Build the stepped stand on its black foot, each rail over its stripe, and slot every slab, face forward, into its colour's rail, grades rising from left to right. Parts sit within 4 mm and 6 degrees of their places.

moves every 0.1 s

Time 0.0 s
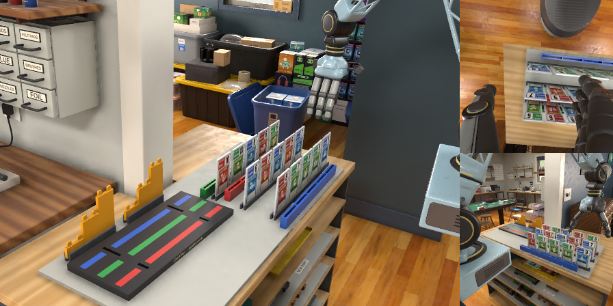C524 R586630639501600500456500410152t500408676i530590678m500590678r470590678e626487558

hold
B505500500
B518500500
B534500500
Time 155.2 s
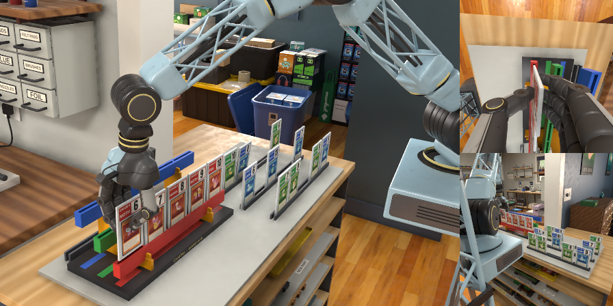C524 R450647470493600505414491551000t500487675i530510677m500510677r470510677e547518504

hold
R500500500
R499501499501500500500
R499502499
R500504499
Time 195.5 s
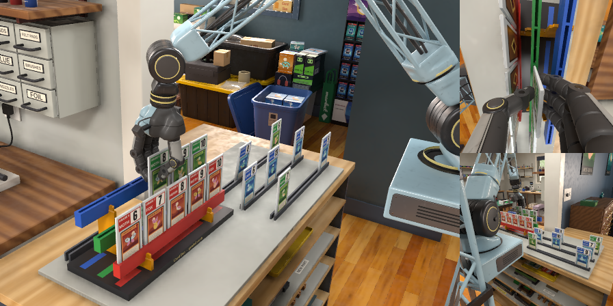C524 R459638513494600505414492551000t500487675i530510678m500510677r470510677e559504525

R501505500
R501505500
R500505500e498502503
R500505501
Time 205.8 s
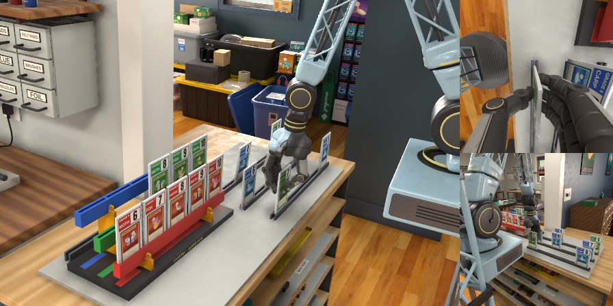C524 R544663556494600504414493550000t500486675i530509678m500509678r470509678e591486542

R486448490
R475445483
R466447476
R458452471
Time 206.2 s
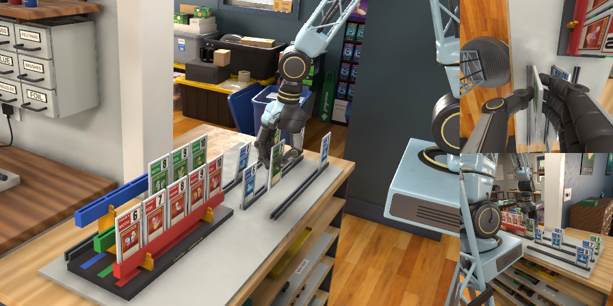C524 R534641550493600504414492550000t500486675i530509678m500509678r470509678e607478533

R454456468500500500500
R451461467
R450464466
R448468465
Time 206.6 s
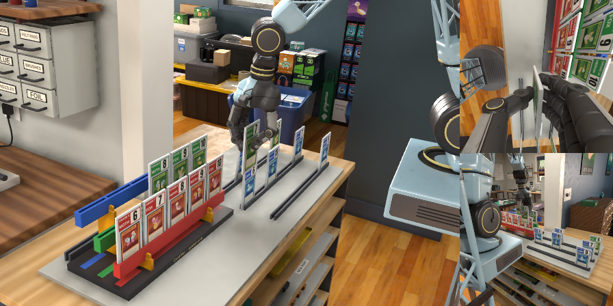C524 R514623537494600504414492550000t500486675i530509678m500509678r470509678e606478528

R447470464500500501500
R447471464
R448472464e471511497
R447473464
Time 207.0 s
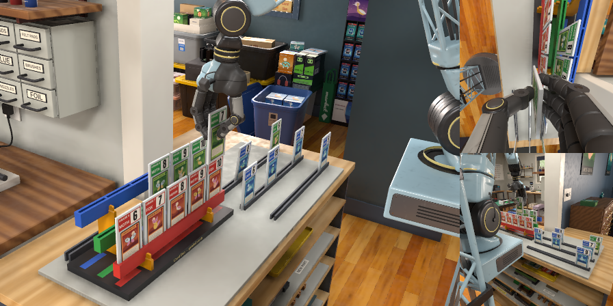C524 R491611522493600505414492550000t500486675i530509678m500509678r470509678e595482526

R447473464500501501500
R447473463
R447475463
R446481464
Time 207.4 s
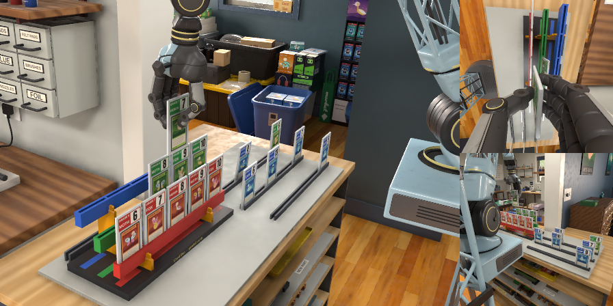C524 R468600507493600505415492551000t500486675i530509678m500509678r470509678e580489523

R448489466
R459504473
R472521482
R487542492
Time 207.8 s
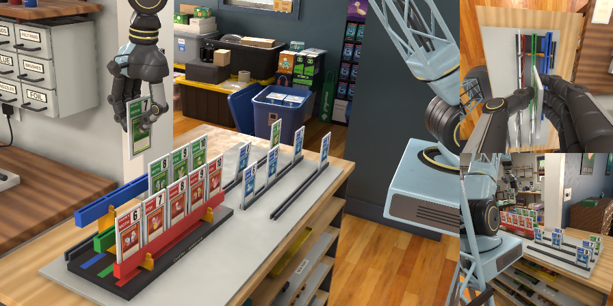C524 R450601496493600505415492551000t500486675i530509678m500509678r470509678e564500518

R496557498
R500564500
R501560501
R501547501500500501500
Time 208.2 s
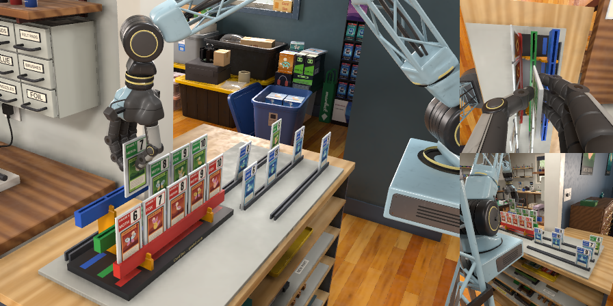C524 R449626495493600505415491551000t500486675i530509678m500509678r470509678e556507517

R501531501
R501517501
R501509501
R500504501
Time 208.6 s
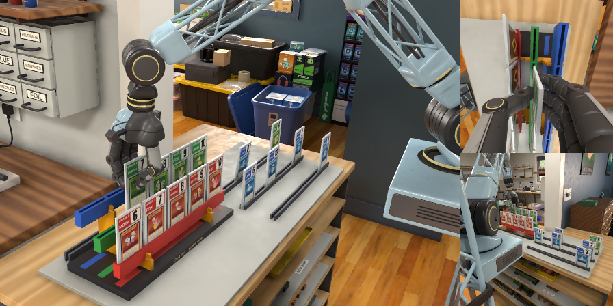C524 R449635495493600505415491551000t500486675i530509678m500509678r470509678e553510516

R500502500r500483492
hold
R501500500
hold
hold
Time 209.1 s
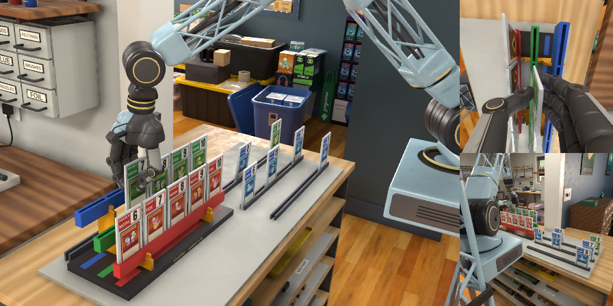C524 R449636495492600505415491551000t500486675i530509678m500509678r470509678e553510516

hold
R500501499
R499501498500500499500
R499503498
R500504499
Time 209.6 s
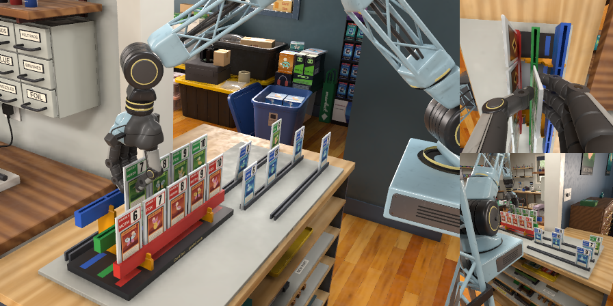C524 R449637495493600505415492551000t500486675i530509678m500509678r470509678e552511516

R501505500
R500505500
R500505500
R500507500
R500500500
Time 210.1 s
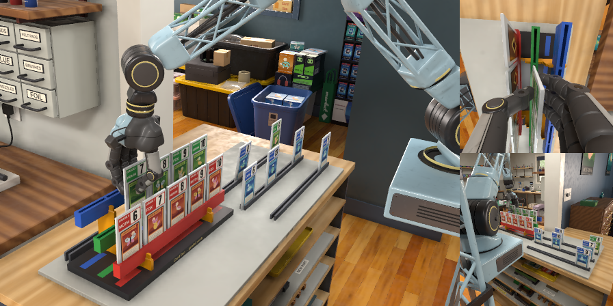C524 R449638495493600505415491551000t500487675i530509678m500509678r470509678e552511516

hold
hold
hold
hold
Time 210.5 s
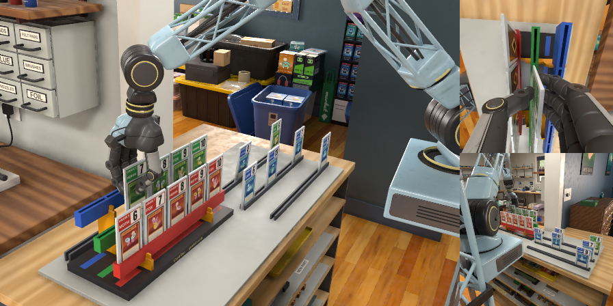C524 R449638495493600505415491551000t500487675i530509678m500509678r470509678e552511516

hold
R501498500
R501497501
R501496502
R501496503
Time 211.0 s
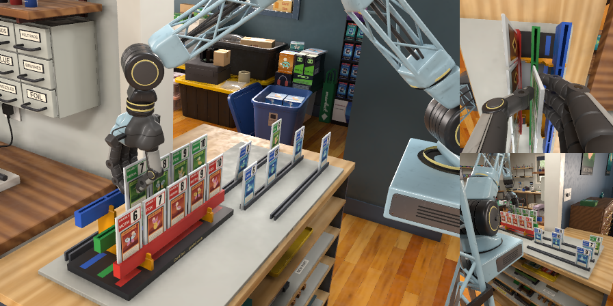C524 R449637495493600505415491551000t500487675i530509678m500509678r470509678e552511516

R501496502
hold
hold
hold
hold
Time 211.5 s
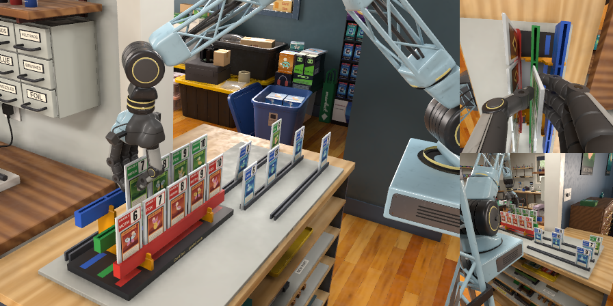C524 R449636495493600505415491551000t500487675i530509678m500509678r470509678e553510516

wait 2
R500499499501500500500
R499499498501500501500
R498500497501500502500
R499503499
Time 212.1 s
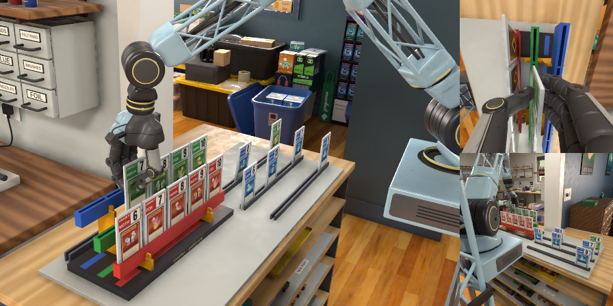C524 R449636495492599507415490551000t500487675i530509678m500509678r470509678e553510515

R500505500
R501506500
R500505500
R500504500
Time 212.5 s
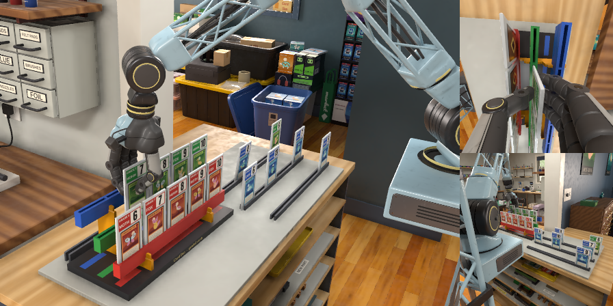C524 R449638495492599507415489551000t500487675i530509678m500509678r470509678e552511515

R500505500
R501505500
R501505500
R500505501
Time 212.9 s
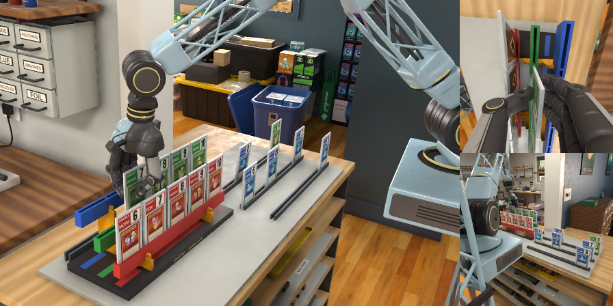C524 R449640495492599507415489551000t500487675i530509678m500509678r470509678e552512515

R500505501
R500505500
R501504500
Rt500527485i500483492
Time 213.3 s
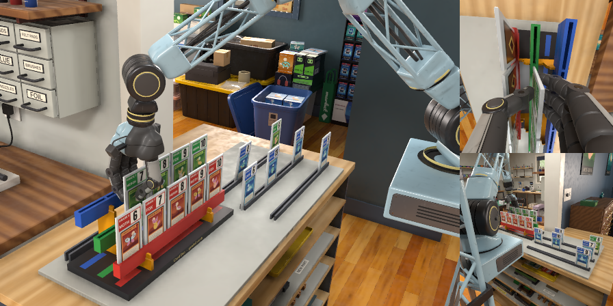C524 R449643495492599507415489551000t500487675i530509678m500509678r470509678e551513515

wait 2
Rt500514494i500491497m500492497r500491497
Rt500501500i500500501m500499500r500499500
Rt500499500i500501500m500501500r500501500
R500501500
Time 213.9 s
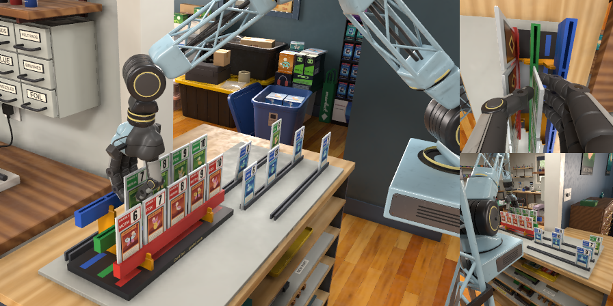C524 R449642495492599507415489551003t500484676i530511679m500511678r470511678e551512515

Rt500500499i500501499m500501499r500501499
Rt500500499
Rt500496500i500504500m500504500r500504500
Rt500495500i500505500m500505500r500505500
Rt500496500i500504500m500504500r500503500
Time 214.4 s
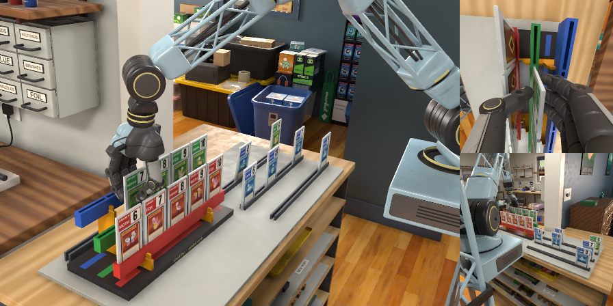C524 R449643495492599507415489551007t500482675i530513678m500513678r470513678e551513515

Rt500499500i500503500m500503500r500503500
Ri500502500
hold
hold
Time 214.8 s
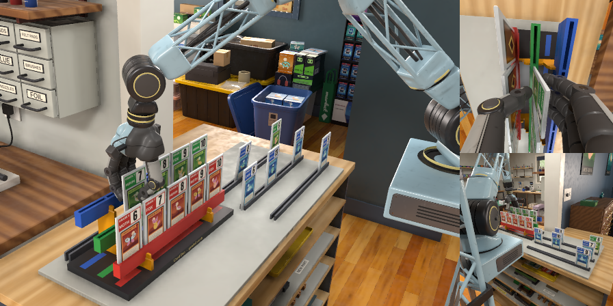C524 R449643495492599507415489551013t500480675i530517678m500517678r470517678e551513515

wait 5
R501500500
R502500499
R503499498
hold
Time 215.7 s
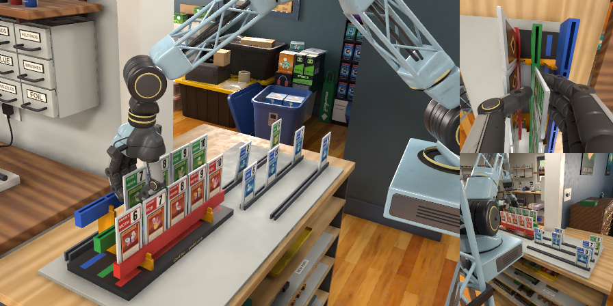C524 R449643494492599507415489551013t500480675i530517678m500517678r470517678e551512514

R501500500
R501500500
hold
R500499500
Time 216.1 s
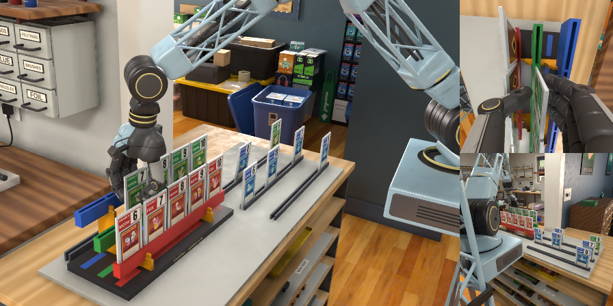C524 R450643494492599507415489551013t500480675i530517678m500517678r470517678e551512514

R499500501
R497500502
R497500502
hold
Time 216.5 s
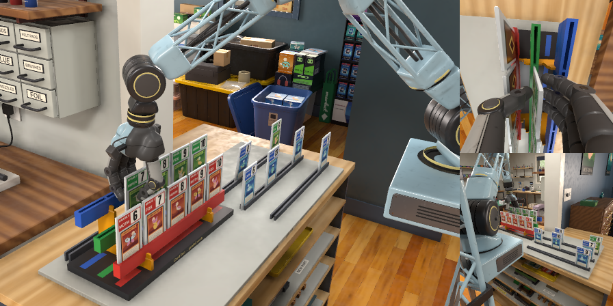C524 R449643495492599507415489551013t500480675i530517678m500517678r470517678e551513514

R500500501
hold
hold
hold
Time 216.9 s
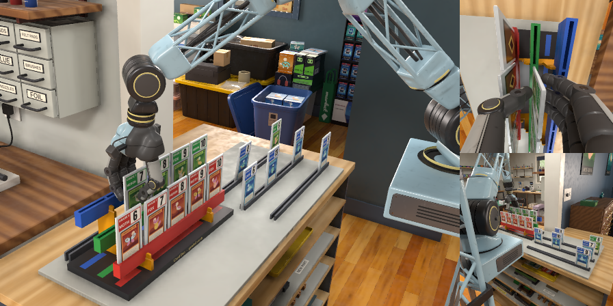C524 R449643495492599507415489551013t500480675i530517678m500517678r470517678e551513515

R500488500t500496500i500504500m500505500r500504500
R500474500
R501456501r500504500
R503446504
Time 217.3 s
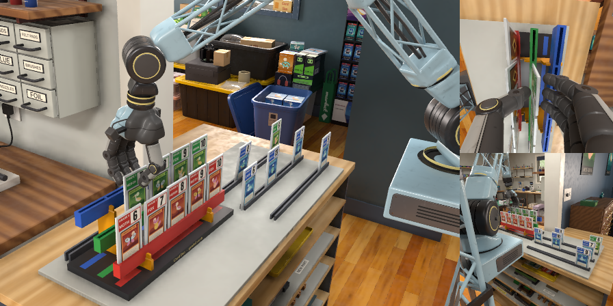C524 R449630495491599507415489551021t500477675i530521678m500522678r470521678e555509515

R510446517
R518454532
R526467547
R531480556
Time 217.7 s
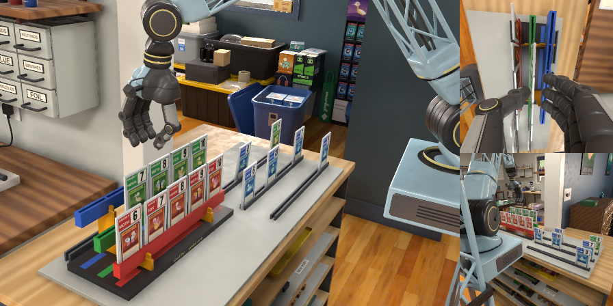C524 R457612510491599507415489551022t500477675i530521678m500522678r470522678e567498521

R534491561500499499500
R534497562
R534501562
R534504562
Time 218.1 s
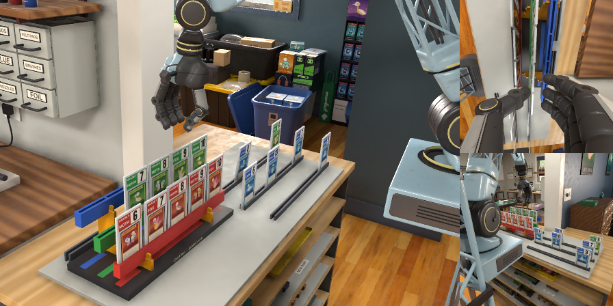C524 R473611535491599506414489550022t500477675i530521678m500522678r470522678e581489530

R534506562500500499500
R534507562
R534507562
R534507561500500499500e518495521
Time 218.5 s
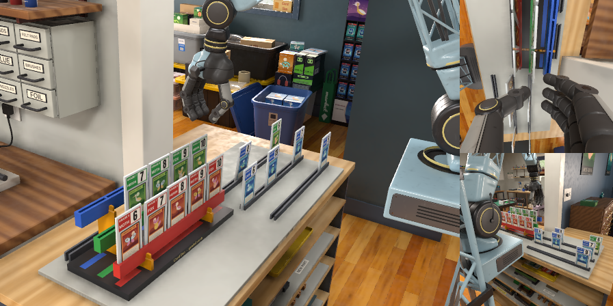C524 R488614561492600506414490550022t500477675i530521678m500522678r470522678e590485537

R534507561
R534507562
R533506561500500499500
R534507561
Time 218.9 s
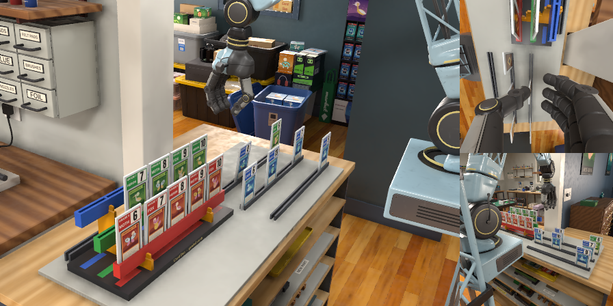C524 R503617586493600505414491550022t500477675i530521678m500522678r470522678e597484546

R534507562
R534507562
R534507561500500499500
R534507561
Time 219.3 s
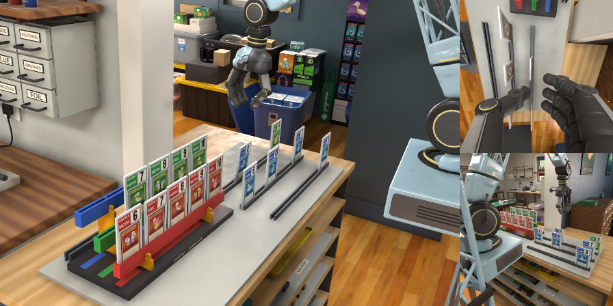C524 R518620612493600504414492550022t500477675i530521678m500522678r470522678e601484554

R534508562
R534508562
R533511561500500500500
R533514560
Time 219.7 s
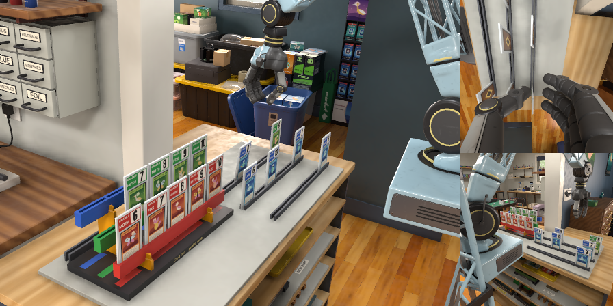C524 R533625638494600503414493550022t500477675i530521678m500522678r470522678e604488565

R533519559
R531525556
R526534548
R520540538e498522537
